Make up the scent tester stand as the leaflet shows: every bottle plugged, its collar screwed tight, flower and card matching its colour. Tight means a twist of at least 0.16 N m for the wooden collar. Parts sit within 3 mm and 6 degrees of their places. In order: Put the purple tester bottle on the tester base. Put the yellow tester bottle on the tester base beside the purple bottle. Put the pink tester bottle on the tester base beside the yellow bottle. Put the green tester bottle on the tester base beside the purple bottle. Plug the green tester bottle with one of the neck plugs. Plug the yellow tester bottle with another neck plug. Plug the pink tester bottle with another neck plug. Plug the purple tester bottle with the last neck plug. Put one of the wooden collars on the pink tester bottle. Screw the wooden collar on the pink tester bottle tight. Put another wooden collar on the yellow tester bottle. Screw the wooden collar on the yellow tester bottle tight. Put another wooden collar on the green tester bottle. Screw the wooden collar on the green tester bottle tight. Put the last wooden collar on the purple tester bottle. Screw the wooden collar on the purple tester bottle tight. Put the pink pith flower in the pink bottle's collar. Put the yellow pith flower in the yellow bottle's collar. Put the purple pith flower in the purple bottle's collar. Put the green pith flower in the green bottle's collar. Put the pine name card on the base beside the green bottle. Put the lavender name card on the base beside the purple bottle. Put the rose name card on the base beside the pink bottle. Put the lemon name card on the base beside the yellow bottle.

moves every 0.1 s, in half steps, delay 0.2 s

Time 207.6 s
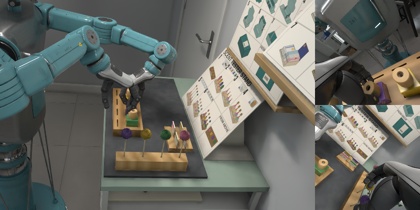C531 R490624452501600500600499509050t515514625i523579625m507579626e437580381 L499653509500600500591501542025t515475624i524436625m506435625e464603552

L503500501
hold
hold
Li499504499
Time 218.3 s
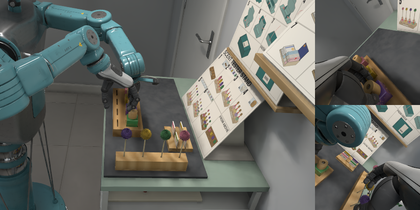C531 R490624451501600500600499509050t515514625i523579625m507579626e437580381 L499653509500600500505500400028t515475625i524432625m506432625e462595543

L500502500500542500500i500505500m500498500
L500500500501566502500t500491498i499502499m500505499e510498548
L500500500500586500500t501485497i499504499m500508498
L500500500498598501500t501479495i499507498m500510497e512502579
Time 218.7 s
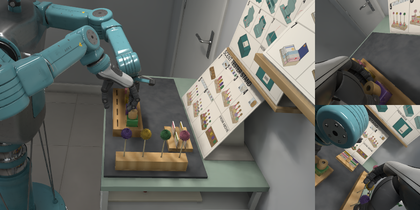C531 R490624451501600500600499509050t515514625i523579625m507579626e437580381 L499653509500600500488500401029t515478625i524435626m506432625e463594546

L500500500500604500500t501480495i499510497e508506590
L500500500500604500500t500480494m500510496
L500500500501604502500
L500500500499606503500
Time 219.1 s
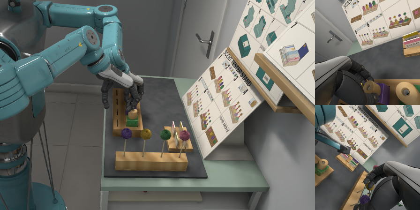C531 R490624452501600500600499509050t515514625i523579625m507579626e437580381 L499653509500600500427500432024t516473624i524435626m506435625e465594562

L500500500498606501500
L498502501498606501500
L498502501499606503500
L499502503499604503500
